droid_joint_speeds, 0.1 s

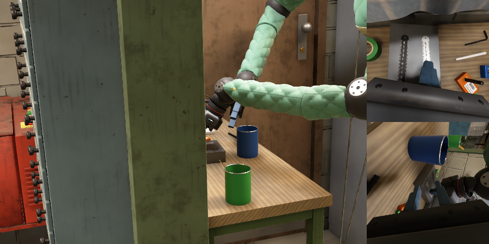R joints -22 64 -25 117 64 -2 49, 506 -346 95, 67 58 -46, 14 51 85, 34. L joints 42 1 -82 81 14 -65 -125, 676 -330 56, 49 -28 -82, -50 -87 0, 0. Torso joints 930. Base. Camera 1532 1246 662, -44 -85 -29, -88 47 -4

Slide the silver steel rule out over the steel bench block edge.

[-0.02, 0.01, 0.00, 0.00, 0.00, 0.01, 0.00, 0.69, 0.02, -0.04, -0.01, 0.08, 0.26, -0.38, -0.08, 1.00, 0.000, 0.000, 0.000, 0.00]
